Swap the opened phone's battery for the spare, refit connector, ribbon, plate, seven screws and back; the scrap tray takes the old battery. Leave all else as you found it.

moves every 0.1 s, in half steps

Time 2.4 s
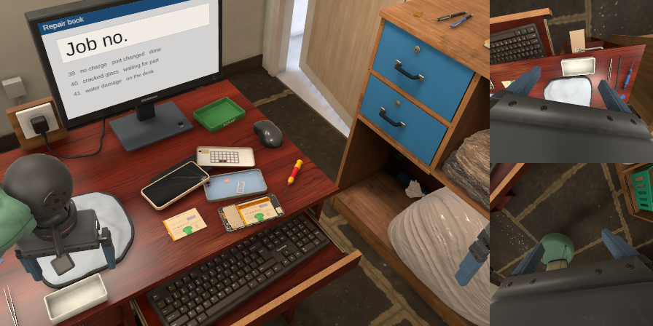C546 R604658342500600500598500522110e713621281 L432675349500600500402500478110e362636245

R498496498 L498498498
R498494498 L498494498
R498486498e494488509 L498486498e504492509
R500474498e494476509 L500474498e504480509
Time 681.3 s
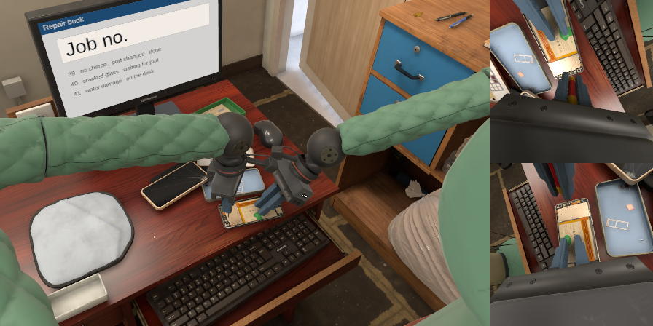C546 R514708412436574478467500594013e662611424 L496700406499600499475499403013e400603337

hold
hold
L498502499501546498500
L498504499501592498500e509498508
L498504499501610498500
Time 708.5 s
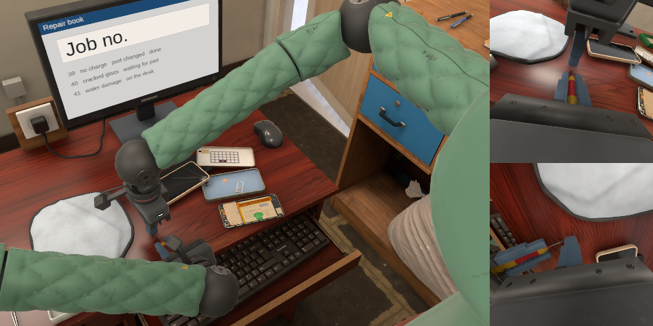C546 R454708395500600500438500579000e560598435 L461707386444541572579500562013e386625313

R502510494
R501510496
R503506497
hold
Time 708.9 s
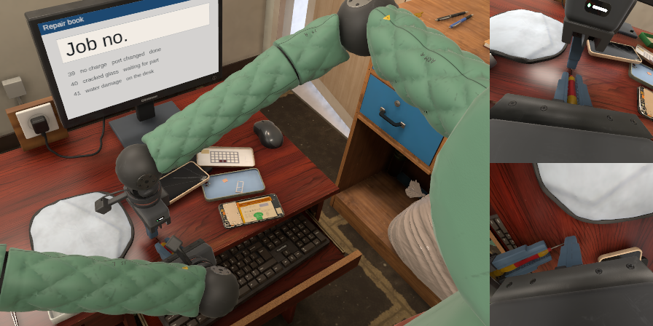C546 R454710394500600500438500579000e559599435 L461707386444541572579500562013e386626313

hold
hold
L501498498
hold
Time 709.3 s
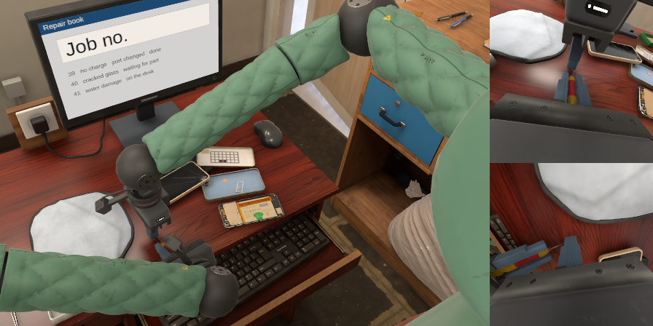C546 R454710394500600500438500579000e559599435 L461707385444541572579500562013e386626313

L504496495
L505496494
L508494491
L509492489
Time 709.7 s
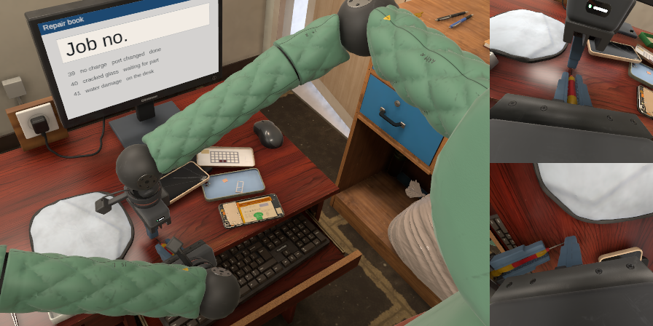C546 R454710394500600500438500579000e559599435 L461707385444541572579500562013e386626313

hold
R503496500
hold
R500492500
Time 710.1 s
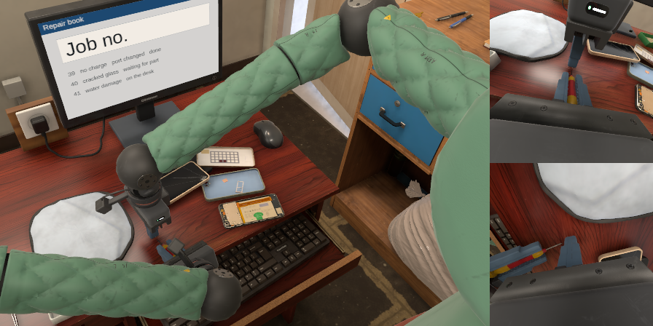C546 R454710394500600500438500579000e560599435 L462706384444541572579500562013e386626313

R499482502
R497474503
R497482503
R500492500
